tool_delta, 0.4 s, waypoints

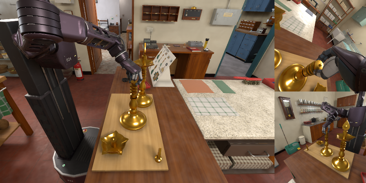R -6 302 543, 1 100 0, 92 -1 -38, 22, tips 12 21 104, 20 55 105, 5 56 105, -9 36 47, -18 36 43. Base. Camera 1395, 2 55 84, 100 -3 0

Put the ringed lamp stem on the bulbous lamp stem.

R500500500500498582485t504526491i498487495m499488494r500499500l500500500
